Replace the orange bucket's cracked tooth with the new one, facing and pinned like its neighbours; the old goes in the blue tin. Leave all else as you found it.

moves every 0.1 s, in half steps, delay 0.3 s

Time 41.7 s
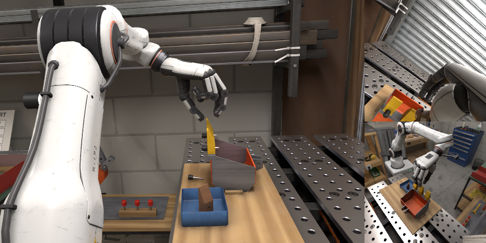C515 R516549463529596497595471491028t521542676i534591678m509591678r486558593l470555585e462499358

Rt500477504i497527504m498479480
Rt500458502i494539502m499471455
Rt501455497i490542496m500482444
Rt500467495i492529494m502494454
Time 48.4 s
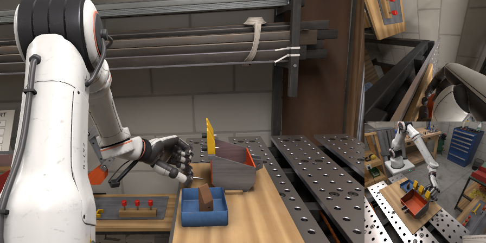C515 R504602464582557494507500600010t524544654i525589656m509561606r486557593l470555585e457496354

Rt500502500i501495500
Rt500499499i500499499
Rt500502498i500497498m500500498r500500498l500500498
Rt501505497i501495497m500499495r500500496l501500496
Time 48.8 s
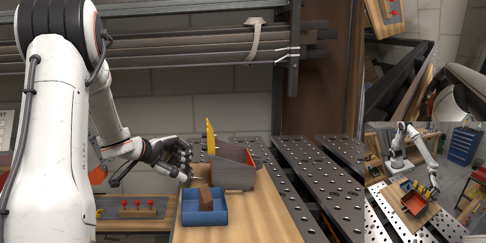C515 R504602464582557494507500600002t524549655i526584657m509561606r486557593l470555585e457496354

Rt501506497i501494497r500500496
R501496496t501507497i501493497m500500495r500500496l501501496
R501486496m500500495r500500496l501501496
R500474498502500500500m500500495r500501496
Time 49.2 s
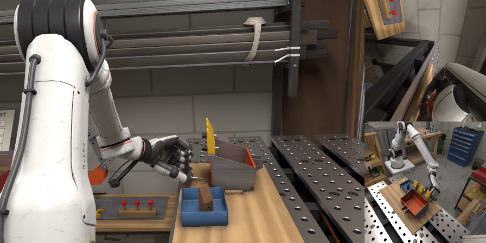C515 R504602464582557494507500600001t525550654i526582656m509561602r486557590l470555582e457496354

R498468498513500498500m500500496r500501496l500501497
R497464495521500496500m500500496r499501496l500501497
R495456493530502493500m500500496r499501496l500501497
R493450495534504492500
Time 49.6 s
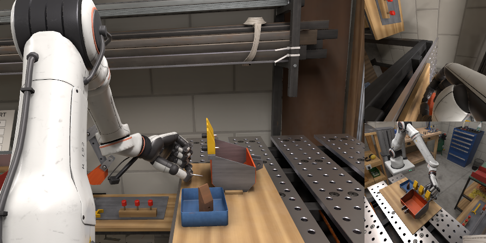C515 R504598464582557495507498600000t525550654i526582656m509561596r486558586l470557577e457495352

R493448495536504492500m500501497r500502498l500501498
R495450493536504492500
R499448494536504492500m500502498r500502498l500501499
R501450494534504490500
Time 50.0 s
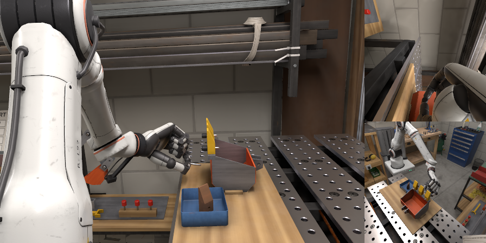C515 R502588464584554507508475597000t525550654i526582656m509561591r486559581l470558574e456492347

R505454493534504490500
R509462494532504491500
R511474496525502494500
R509484495517502495500
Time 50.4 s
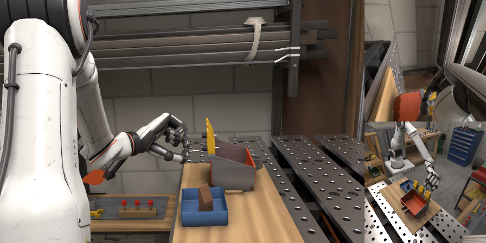C515 R502577464587546518508450586001t525550654i526582656m509563589r486561580l469559573e455491345

R507492495
hold
hold
hold
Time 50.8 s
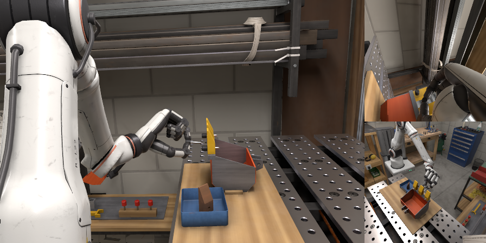C515 R503572463589539525507436576001t525550654i526582656m509563589r486561580l469559573e455491346

R509500497499502492500
R514502498500504488500
R516502499500504490500
R515500497499502492500
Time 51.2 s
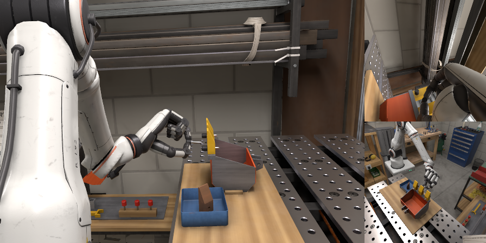C515 R504572463589539524507436577001t525550654i526582656m509563589r486561580l469559573e455492346

R515498497
R515498497
R519498495
R523498494
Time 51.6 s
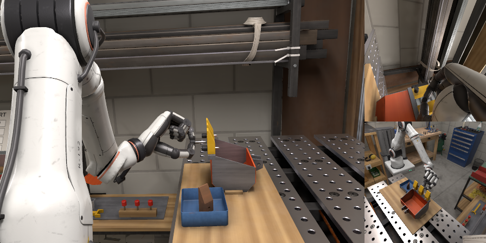C515 R507572463592532522504436577001t525550654i526582656m509563589r486561580l469559573e455493350

R529498495
R531498495
R519498495
R507498495
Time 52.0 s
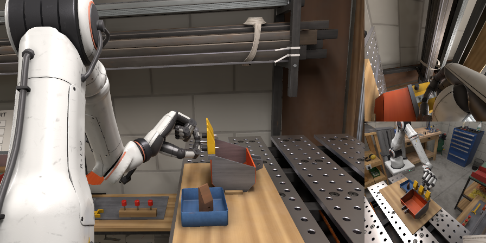C515 R511572463592531522504436577001t525550654i526582656m509563589r486561580l469559573e457493350

hold
hold
Rt500505499i501495498
Rt500502499i500498499
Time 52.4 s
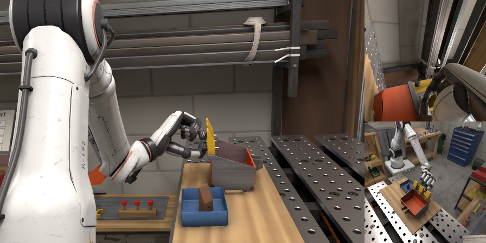C515 R515572463592532522504436577001t525550654i526582656m509563589r486561580l469559573e458493349

Rt500499500i500501500
Ri500501500
Rt500498500i500502500
Rt500498500i499502500
Rt500495500i499505500m500499503r500499502l500499502
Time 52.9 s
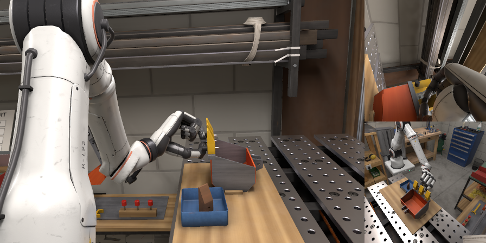C515 R515572463592532522504436577003t524549654i526583656m509563589r486561580l469559573e459493349

Rt500496500i499505500m500499508r500496504l500500504
R500498498m500499508r500498508l500498504
Rm500500509r500499506l502496505
R498498498m500500508r500500504l501497505
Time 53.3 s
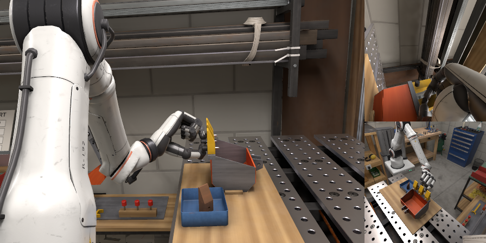C515 R515572463592532522504436577007t524546654i525586656m509563590r486560580l469559573e459493349

R484500497m500500506r500500503l501500503
R468504494r500500503l501500503
R466510486m499500502r500500503l501500503
R474516477r500500503
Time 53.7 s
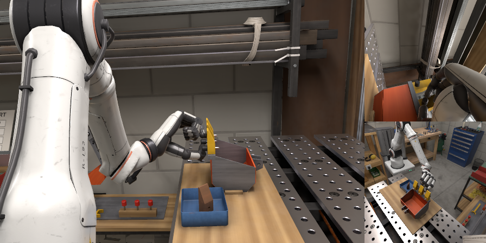C515 R515572463592532522504436577011t524543654i525590656m509562600r486558588l470555579e458493349

R496514479m500500501r500500503l500500502
R513510486
R520504491
R517500495
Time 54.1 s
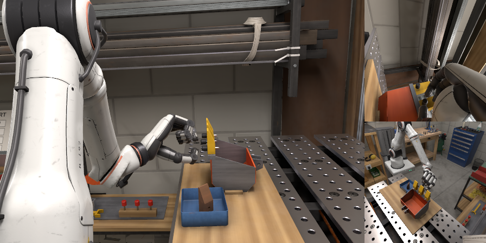C515 R508574460592531522503436577011t524543654i525590656m509561605r486558592l470555583e456493350

hold
hold
hold
R484494499t499494501i499506500
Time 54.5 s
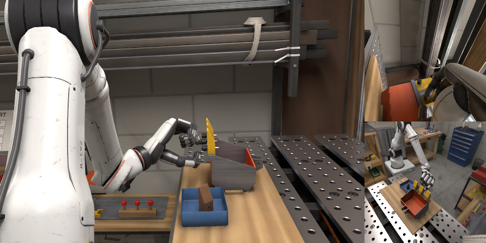C515 R511576459592531522503436577011t524543654i525590656m509561605r486558594l470555584e457493350

R464490498t499489501i499511500
R445478492i499509500
R431466488t500495500
R430452482
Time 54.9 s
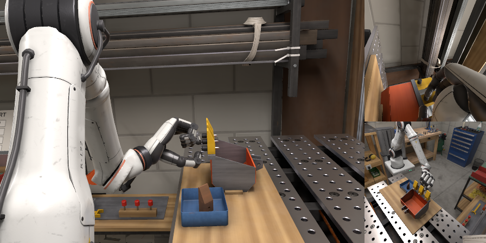C515 R510575459592532522504436577013t524542654i524591656m509561605r486558594l470555584e456493350

R433444478
R441440475
R450444475
R465456480
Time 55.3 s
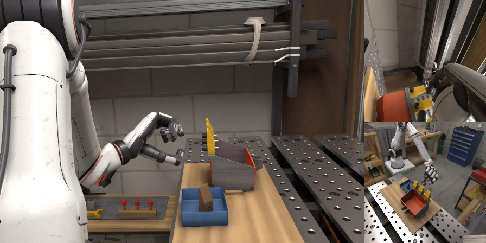C515 R496569457592531522503436577027t523533655i523600656m509562605r486558594l470555584e452491344

R478468486
R491484492
hold
hold
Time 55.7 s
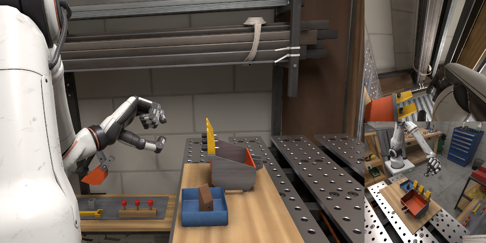C515 R485557452592532522503436577027t523533655i523600656m509562605r486558594l470555584e450487335

R502498498
hold
hold
hold
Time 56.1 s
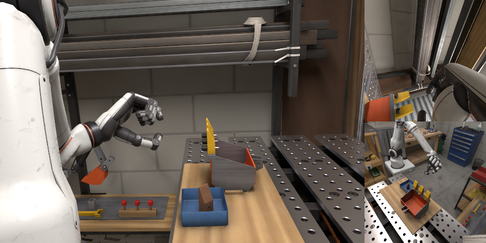C515 R483556451592532522504436577027t523533655i523600656m509562605r486558594l470555584e450486333

hold
hold
hold
hold
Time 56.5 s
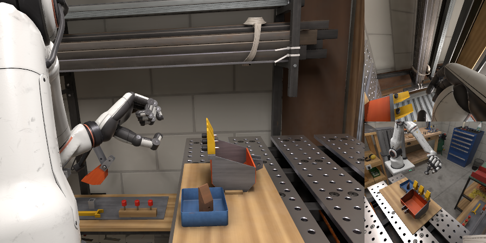C515 R483555451592532522504436577027t523533655i523600656m509562605r486558594l470555584e450486333

hold
hold
hold
hold
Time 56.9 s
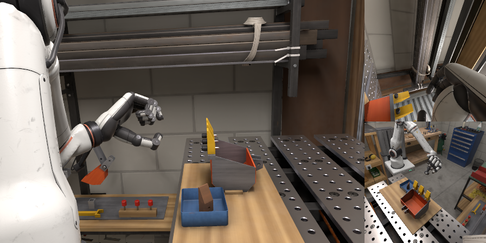C515 R483555451592532522504436577027t523533655i523600656m509562605r486558594l470555584e450486333

done
